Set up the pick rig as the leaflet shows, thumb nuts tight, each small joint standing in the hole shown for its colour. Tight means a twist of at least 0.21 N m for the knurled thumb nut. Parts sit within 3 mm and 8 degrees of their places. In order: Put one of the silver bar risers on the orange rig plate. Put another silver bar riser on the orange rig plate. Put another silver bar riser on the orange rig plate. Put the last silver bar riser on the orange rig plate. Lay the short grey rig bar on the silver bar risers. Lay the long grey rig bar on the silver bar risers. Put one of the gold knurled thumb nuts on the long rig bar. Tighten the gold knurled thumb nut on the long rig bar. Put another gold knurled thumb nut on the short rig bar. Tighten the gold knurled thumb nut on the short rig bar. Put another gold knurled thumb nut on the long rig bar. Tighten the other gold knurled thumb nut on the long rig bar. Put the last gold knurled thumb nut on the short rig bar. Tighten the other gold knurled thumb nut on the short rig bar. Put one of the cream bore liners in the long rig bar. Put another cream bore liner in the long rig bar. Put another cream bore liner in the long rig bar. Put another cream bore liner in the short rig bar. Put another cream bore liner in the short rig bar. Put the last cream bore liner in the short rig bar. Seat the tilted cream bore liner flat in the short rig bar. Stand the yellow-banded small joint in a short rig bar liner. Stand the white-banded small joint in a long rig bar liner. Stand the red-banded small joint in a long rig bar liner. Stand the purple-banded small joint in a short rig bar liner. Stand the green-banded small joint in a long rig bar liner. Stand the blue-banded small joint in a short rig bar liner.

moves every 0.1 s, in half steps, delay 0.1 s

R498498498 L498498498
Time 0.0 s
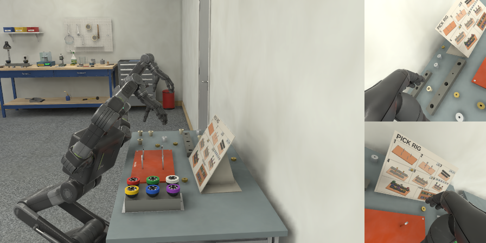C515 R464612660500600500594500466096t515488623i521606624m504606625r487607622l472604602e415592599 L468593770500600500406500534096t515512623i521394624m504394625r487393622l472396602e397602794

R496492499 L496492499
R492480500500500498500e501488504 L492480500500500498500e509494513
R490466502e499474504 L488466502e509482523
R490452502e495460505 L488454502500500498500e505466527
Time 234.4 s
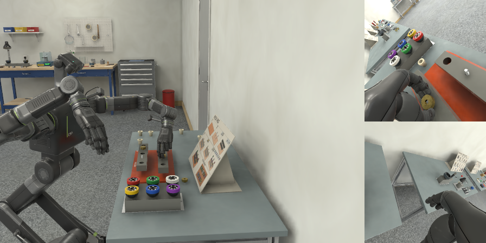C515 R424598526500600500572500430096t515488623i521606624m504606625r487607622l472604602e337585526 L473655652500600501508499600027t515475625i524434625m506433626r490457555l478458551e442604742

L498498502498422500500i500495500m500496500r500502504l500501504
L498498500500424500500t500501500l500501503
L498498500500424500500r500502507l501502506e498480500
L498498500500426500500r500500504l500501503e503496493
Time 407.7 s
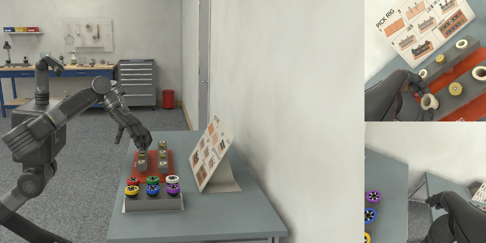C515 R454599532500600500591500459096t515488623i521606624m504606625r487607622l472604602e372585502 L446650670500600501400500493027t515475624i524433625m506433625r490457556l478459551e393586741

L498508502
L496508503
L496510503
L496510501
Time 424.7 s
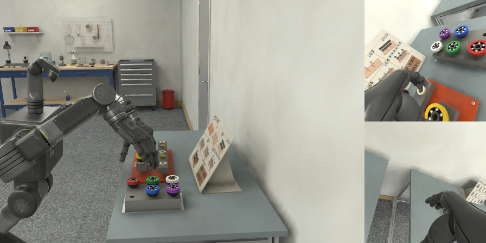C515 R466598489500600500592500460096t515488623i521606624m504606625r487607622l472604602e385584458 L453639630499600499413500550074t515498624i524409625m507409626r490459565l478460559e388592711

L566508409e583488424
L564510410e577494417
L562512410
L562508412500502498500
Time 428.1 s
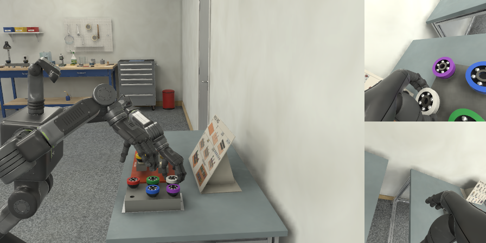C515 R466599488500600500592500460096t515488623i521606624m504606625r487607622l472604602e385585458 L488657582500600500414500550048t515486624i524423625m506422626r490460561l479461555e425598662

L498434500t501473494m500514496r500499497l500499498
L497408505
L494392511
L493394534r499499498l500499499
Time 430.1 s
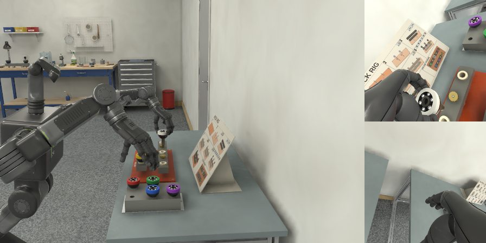C515 R466598489500600500592500460096t515488623i521606624m504606625r487607622l472604602e384585458 L473629667501600499413501550048t515486624i524423625m506422626r490457556l478458551e383594715

L494528524
L497516507
hold
hold
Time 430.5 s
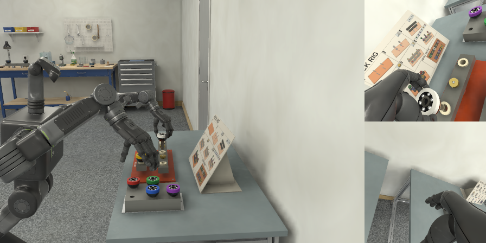C515 R466599489500600500592500460096t515488623i521606624m504606625r487607622l472604602e385585458 L472635672500600499413500550048t515486624i524423625m506422626r490457556l478458551e381597716

hold
L498498498
L497502496502500500500
L495506497
L495506497
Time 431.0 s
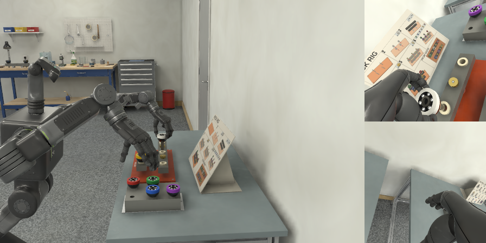C515 R466598489500600500592500460096t515488623i521606624m504606625r487607622l472604602e384585458 L472636672500600500413500550048t515486624i524423625m506422626r490457556l478458551e381597716

L498506498
L498506500
L498506500
L498506500
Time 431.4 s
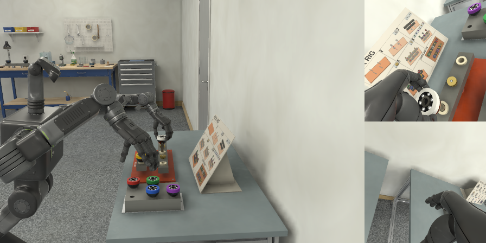C515 R466598489500600500592500460096t515488623i521606624m504606625r487607622l472604602e384585458 L472638671500600500413500550048t515486624i524423625m506422626r490457556l478458551e381597716

L498506500
L498506500
L498506500
L498506498
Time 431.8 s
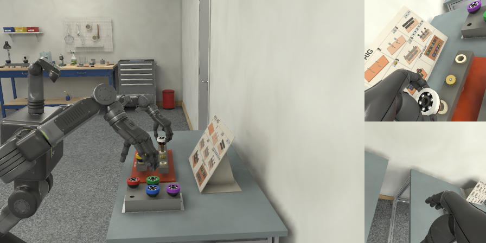C515 R466598489500600500592500460096t515488623i521606624m504606625r487607622l472604602e384585458 L472641672500600500413500550048t515486624i524423625m506422626r490457556l478458551e381598716

L498508498
L498508498
L498506500
L498506500
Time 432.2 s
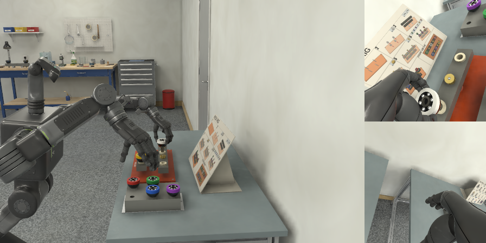C515 R466598489500600500592500460096t515488623i521606624m504606625r487607622l472604602e384585458 L472644671500600500413500550048t515486624i524423625m506422626r490457556l478458551e381599716

L498506500
L496506501
L498506500
L498506498
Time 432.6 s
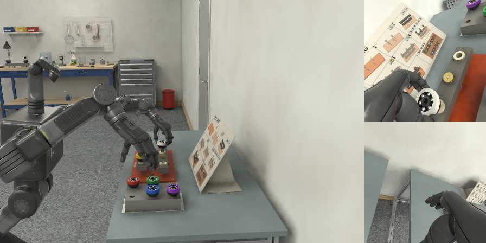C515 R466598489500600500592500460096t515488623i521606624m504606625r487607622l472604602e384585458 L472646672500600500413500550048t515486624i524423625m506422626r490457556l478458551e381600717

L498508498
L498506498
L498506500
L498506500
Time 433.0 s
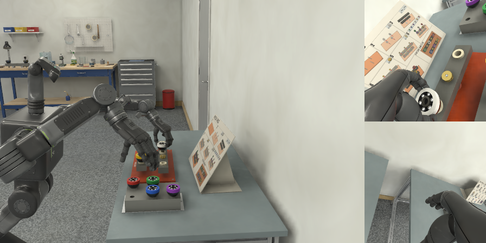C515 R466598489500600500592500460096t515488623i521606624m504606625r487607622l472604602e384585458 L472648672500600500413500550048t515486624i524423625m506422626r490457556l478458551e381601717

L498508500t500484498i499508499m500509498
L498506500t500497500i500501500m500502500
Lt500501500i500499500m500499500
Lt500501500i500498500m500498500
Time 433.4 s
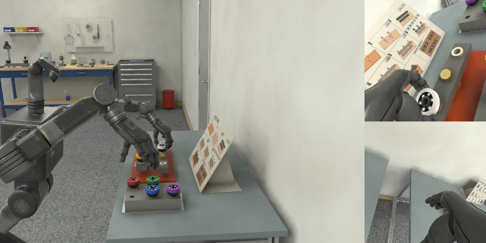C515 R466598489500600500592500460096t515488623i521606624m504606625r487607622l472604602e384585458 L472650672500600500413500550051t514488625i524422626m506421626r490457556l478458551e381602717

Lt500501500i500498500m500498500
Lt500502500i500497500m500498500
Lt500506500i500493500m500494500r500502502l500501502
Lt500506500i500493500m500493500r500501504l500501503
Lr500502507l501502506
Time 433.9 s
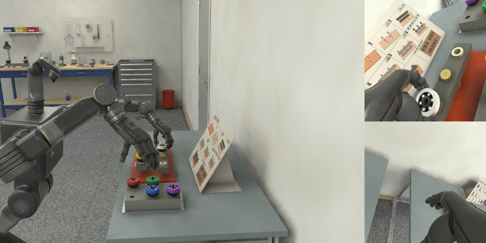C515 R466599489500600500592500460096t515488623i521606624m504606625r487607622l472604602e385584458 L472650672500600500413500550061t514492625i524416626m506416626r490458557l478459552e381602717

Lt501501500m500498499l500501504
L498494500r500500504l500500503
L498484500498500502500r500500502l500500502
L497466496t500504500i500496500m500496500r500500502
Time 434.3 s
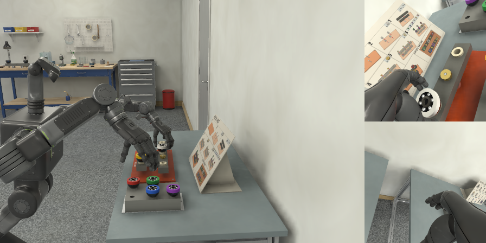C515 R466599489500600500592500460096t515488623i521606624m504606625r487607622l472604602e385585458 L472649672500600500413500550066t515494625i524413625m506413625r490459563l478460557e381601716

L495442493e504474497
L489438474500502500500r500501502l501500501
L479454437
L471480406500504500500
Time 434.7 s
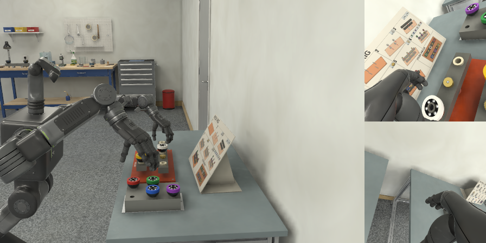C515 R466598489500600500592500460096t515488623i521606624m504606625r487607622l472604602e385585458 L470639665499600500414500550074t515498625i524409626m506409625r490460566l479460559e382597716

L468496390l500501501
L467504386500502500500
L465508387500504500500e540484474
L466508389
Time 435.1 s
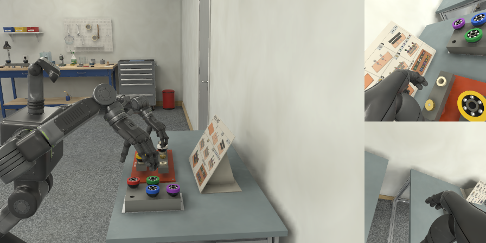C515 R466599488500600500592500460096t515488623i521606624m504606625r487607622l472604602e385585458 L464640642499600500415499552074t515498625i524409626m506409625r490460566l479461560e389595712

L465506387500504500500
L465508387
L466508391500502498500
L466508389498504498500e559486439
